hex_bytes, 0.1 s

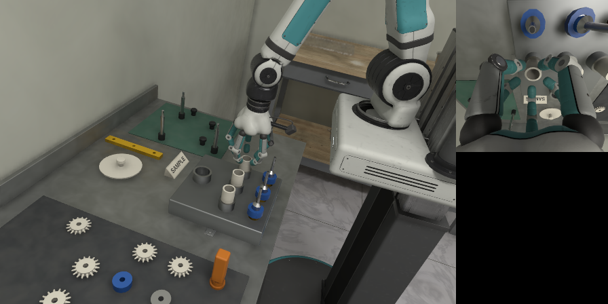R 129 517 792, -1 100 2, -96 0 -27, 45, tips 0 -30 146, 29 -10 146, 18 24 146, -18 24 147, -29 -10 147. Base. Camera 638, 8 54 84, 99 -15 0

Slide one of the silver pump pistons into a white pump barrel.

7348257A5800800800C8280081480080080080080080080080080080080C802804800800800
